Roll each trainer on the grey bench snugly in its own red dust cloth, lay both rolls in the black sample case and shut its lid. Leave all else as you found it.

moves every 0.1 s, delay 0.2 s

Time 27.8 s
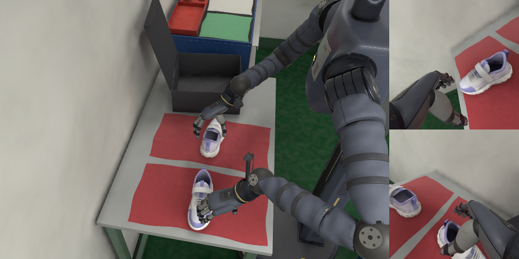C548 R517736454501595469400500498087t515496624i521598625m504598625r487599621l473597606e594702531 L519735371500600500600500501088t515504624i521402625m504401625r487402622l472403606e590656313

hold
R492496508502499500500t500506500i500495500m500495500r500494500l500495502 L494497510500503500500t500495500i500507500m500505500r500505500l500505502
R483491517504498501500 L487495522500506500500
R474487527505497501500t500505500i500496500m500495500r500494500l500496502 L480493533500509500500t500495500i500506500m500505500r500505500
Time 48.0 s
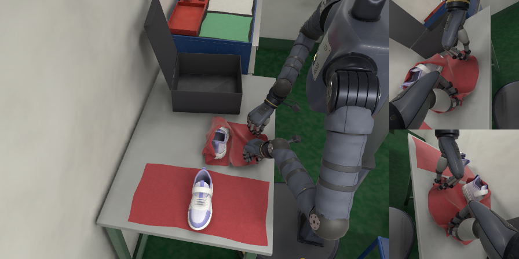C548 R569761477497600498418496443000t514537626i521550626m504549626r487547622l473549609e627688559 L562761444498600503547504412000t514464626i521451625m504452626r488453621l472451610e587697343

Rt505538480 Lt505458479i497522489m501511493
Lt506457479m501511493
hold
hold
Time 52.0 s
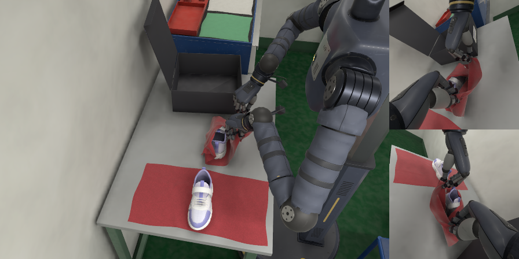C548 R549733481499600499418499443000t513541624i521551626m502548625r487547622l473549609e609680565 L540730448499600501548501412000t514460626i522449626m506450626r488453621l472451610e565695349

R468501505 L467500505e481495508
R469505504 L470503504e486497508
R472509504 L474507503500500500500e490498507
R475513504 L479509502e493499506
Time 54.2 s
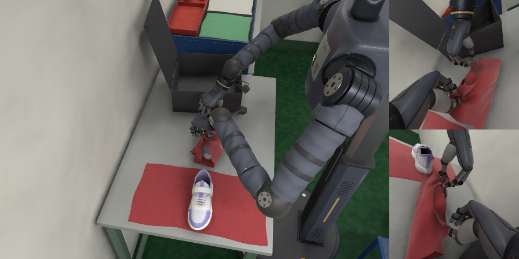C548 R519743486500600500418500443034t515522624i522571626m503573626r486575623l471575611e593682558 L512736453500600500548500412031t515474625i522429626m504427626r486423624l471425610e552693357

R482498504i500502500l501503499 L482498504t500503500
R480495505 L480495505t500499500
R480492505 L480491506t500497501
R481486504 L481486505
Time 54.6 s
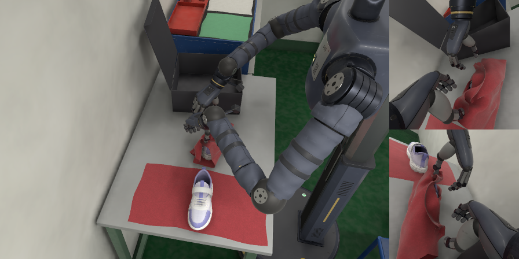C548 R513742488500600500418500443051t515514624i521579625m504579625r488580621l473582609e588681557 L505735454500600500548500412053t515488624i521421626m504421625r488421622l472419609e548692361

R484482504 L484482503
R488480503 L488480503
R491482502 L491482502
R496489501e495493502 L496489501
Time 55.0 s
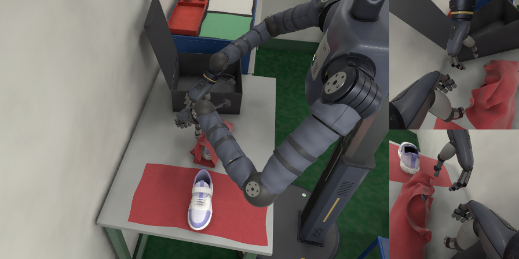C548 R505736490500600500418500443050t515514624i521579625m504580625r488580621l472582609e583678557 L498729456500600500548500412050t515486625i521421626m504421625r488420622l472418609e543689364

L499496500
hold
hold
hold
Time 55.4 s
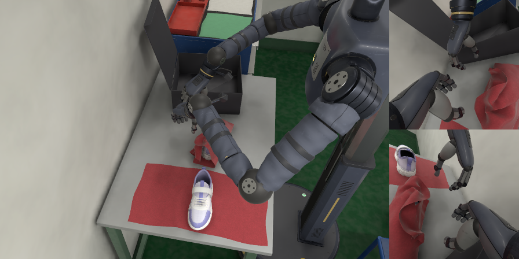C548 R503732490500600500418500443050t515514624i521579625m504580625r488580621l472582609e582676557 L496725456500600500548500412050t515486625i521421626m504421625r488420622l472418609e542688364

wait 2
B500500507
B500500522
R499499498 L500500499 B500500540
B500500554
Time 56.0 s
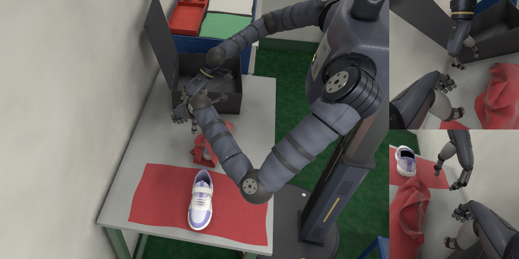C548 R502732487500600500419500441050t515514624i521579625m504580625r488580621l472582609e579676556 L496725453500600500550500413050t515486625i521421626m504421625r488420622l472418609e544688362

L500500497 B500500562
B500500562
R501500500 B500500555
B500500542
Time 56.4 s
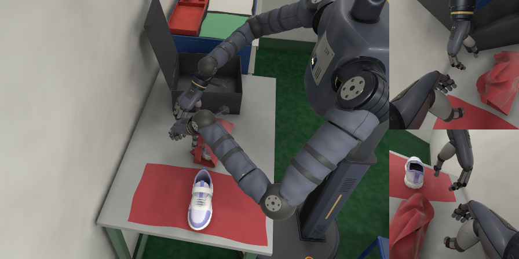C548 R496732464500600500431500428050t515514624i521579625m504580625r488580621l472582609e560676546 L496725430500600500564500423050t515486625i521421626m504421625r488420622l472418609e559688349

B500500525
R500500502
L499500502
R500500502
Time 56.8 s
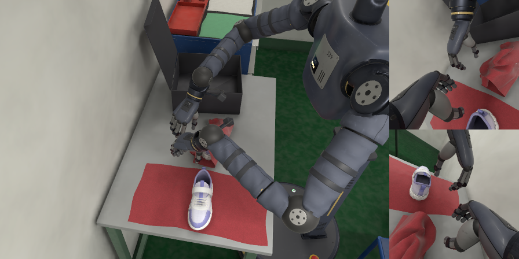C548 R495732453500600500437500422050t515514624i521579625m504580625r488580621l472582609e551676540 L497725419500600500571500429050t515486625i521421626m504421625r488420622l472418609e567688344

L500500501
hold
hold
R491505493500505500500t500493500i500508500m500507500r500508500l500508500 L490506490500498500500t500508500i500492500m500492500r500492500l500492500
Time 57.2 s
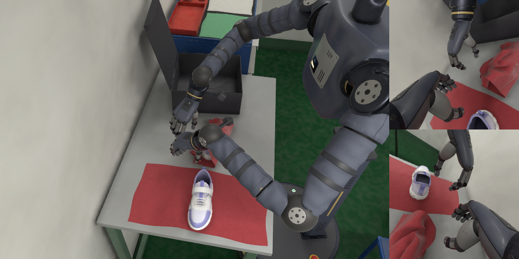C548 R495732454500600500437500423050t515514624i521579625m504580625r488580621l472582609e552676541 L497725420500600500570500429050t515486625i521421626m504421625r488420622l472418609e567688344

R481511487500510500500t500491500i500510500m500510500r500510500l500510499 L479513480500495500500t500510500i500490500m500490500r500490500l500490499
R474517480500514500500t500492500 L470518472500493500500
R470519477500516500500 L466521468501492500500
R468520476500517501500 L465522466501491501500
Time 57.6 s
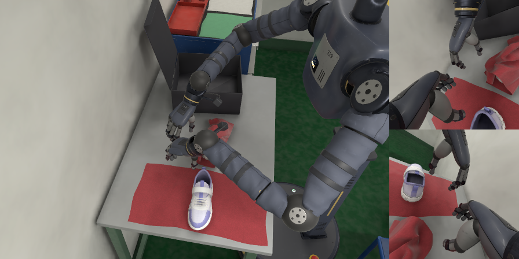C548 R488736450500600500427500431067t515506624i521588625m504588625r488589621l473590609e549680533 L489730413500600500575500433068t515494625i521412626m504412625r488411622l472411609e566687344

R468520476500518501500 L466522467500491501500
R469520476500518501500 L466522467499492501500
R469519477500518501500 L465522467500492501500
R472516479500515501500 L464522467500491501500
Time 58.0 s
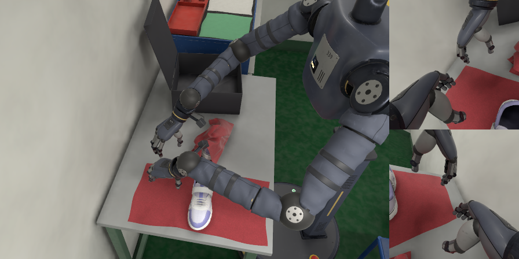C548 R474745439500600500412500452070t515504624i521589625m504589625r488590621l473589609e545685513 L474740399500600500582500443070t515496625i521411626m504411625r488411622l473411609e563687346

R478513483500512501500 L466522467500491500500
R487507491500507501500 L470518471500492501500
R495502497 L476514477500494501500
L486508488
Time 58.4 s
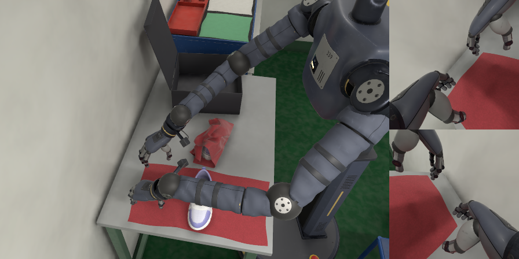C548 R465751432500600500405500468070t515504624i521589625m504589625r488590621l473589609e543685497 L460749385500600501589501454070t515496625i521411626m504411625r488411622l473411609e556684353

R501500501 L495502497499499501500
hold
hold
hold
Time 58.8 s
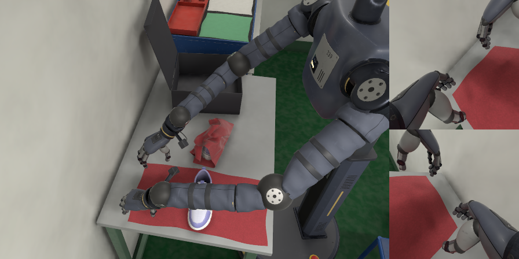C548 R465751432500600500405500468070t515504624i521589625m504589625r488590621l473589609e543685497 L456751382499600501590501456070t515496625i521411626m504411625r488411622l473411609e553683356

hold
R498508498 L500508498500499500500
R496516496500499500500 L500516495500498500500
R496519495500498500500 L500520495500498500500
